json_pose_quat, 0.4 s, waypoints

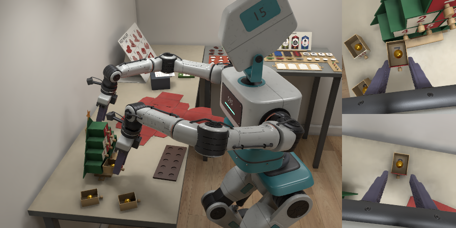R 655 -308 864, 32 -11 -94, -33 -94 0, 56. L 594 46 869, 31 -15 -94, -43 -90 0, 46. Base. Camera 587 1027 1649, -17 -85 -50, -98 21 -3
{"right": {"position": [0.655, -0.308, 0.864], "rotation": [0.030, 0.971, -0.165, 0.171], "gripper": 0.056}, "left": {"position": [0.594, 0.046, 0.869], "rotation": [0.039, 0.961, -0.215, 0.169], "gripper": 0.046}, "base": [0.000, 0.000, 0.000]}

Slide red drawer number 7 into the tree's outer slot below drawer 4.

{"right": {"position": [0.655, -0.308, 0.865]}, "left": {"position": [0.602, 0.045, 0.871], "gripper": 0.045}}
